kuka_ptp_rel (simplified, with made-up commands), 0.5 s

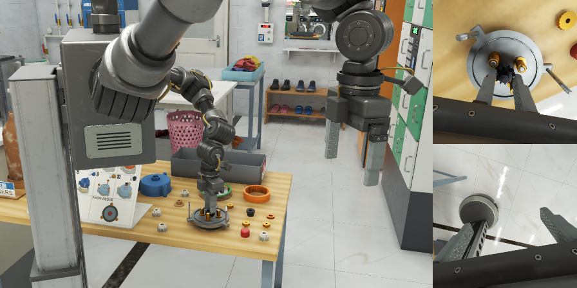R joints -18 131 19 112 -69 33 132, 416 -478 505, 0 0 -100, 0 -100 0, 110. L joints 66 35 -113 109 -60 -30 -5, 364 243 63, 0 0 -100, 26 -97 0, 28. Torso joints 893. Base. Camera 30 -1045 765, 25 91 -33, 96 -26 1

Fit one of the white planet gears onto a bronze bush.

R: PTP_REL {A1 -0.04, A2 -0.07, A3 -0.02, A4 0.07, A5 0.04, A6 -0.11, A7 0.05}
L: PTP_REL {A1 4.84, A2 0.35, A3 -1.78, A4 16.26, A5 -8.75, A6 -2.78, A7 17.76}
